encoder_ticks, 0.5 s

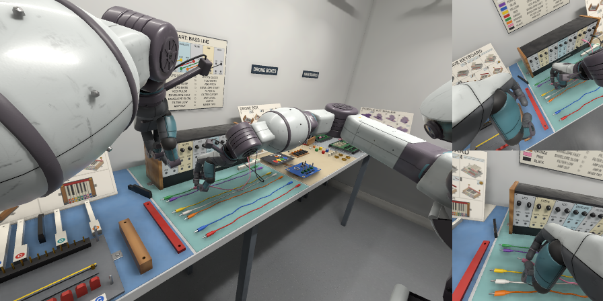R joints 135 27 -97 113 58 -76 114, 740 102 62, 5 34 -94, 96 -26 -4, 0, tips 24 44 134, 27 68 136, 9 56 78. L joints 146 69 -81 119 97 -87 54, 619 263 240, -22 -16 -96, -98 6 21, 8, tips 24 -38 133, 26 -79 135, 8 -54 93. Torso joints 282. Base. Camera 226 441 450, 70 -62 -36, -64 -76 7
3588,2356,950,3331,2706,1183,3347,0,24,44,134,27,68,136,9,56,78,3710,2828,1125,3407,3146,1053,2658,8,24,-38,133,26,-79,135,8,-54,93,282,0,0,2048

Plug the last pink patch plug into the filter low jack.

3676,2385,957,3373,2752,993,3506,0,25,56,128,29,57,130,9,56,78,3712,2827,1126,3405,3147,1051,2657,8,24,-38,133,26,-79,135,9,-54,92,280,0,0,2048
